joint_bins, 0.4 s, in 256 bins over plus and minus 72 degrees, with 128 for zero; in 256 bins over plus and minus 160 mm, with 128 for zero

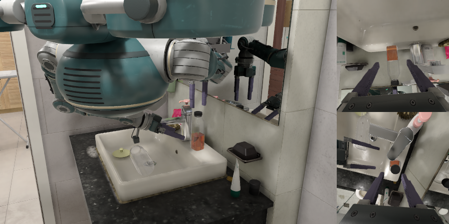R joints 73 8 -52 54 55 -106 160, 443 -101 279, 0 0 -100, 82 -57 0, 50. L joints 34 31 -79 97 -8 -25 57, 387 -29 161, 62 -63 -47, 71 70 0, 80. Torso joints 736. Camera -636 -404 612, 88 35 -31, 37 -93 -1

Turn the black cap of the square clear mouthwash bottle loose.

128 122 129 115 123 134 141 159 119 98 143 99 107 124 133 255 128
